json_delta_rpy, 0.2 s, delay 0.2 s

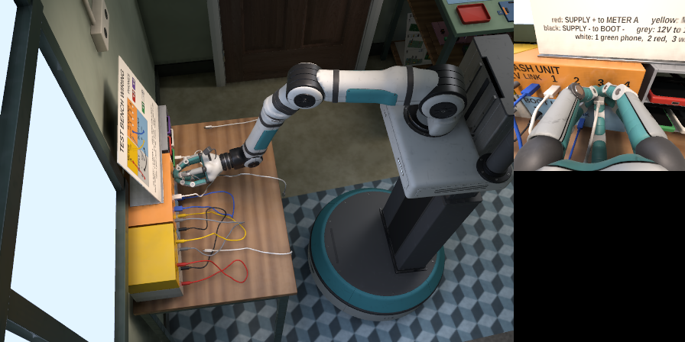R 806 -62 905, 98 16 -7, 4 -60 -80, 8, tips 0 -10 146, 9 -4 146, 9 12 147, -6 9 146, -13 -4 147. Base. Camera 626 781 2360, -5 -49 -87, -99 11 0

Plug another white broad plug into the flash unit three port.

{"arm": {"position": {"x": -4.0, "y": -0.1, "z": -0.3}, "grip": 0.00, "thumb": {"thumb_x": 0.0, "thumb_y": -1.9, "thumb_z": 1.4}, "index": {"index_x": 2.0, "index_y": -0.9, "index_z": 2.2}, "middle": {"middle_x": 1.6, "middle_y": 1.7, "middle_z": 1.9}, "ring": {"ring_x": -0.9, "ring_y": 1.9, "ring_z": 1.9}, "little": {"little_x": -2.2, "little_y": -0.4, "little_z": 2.3}}}
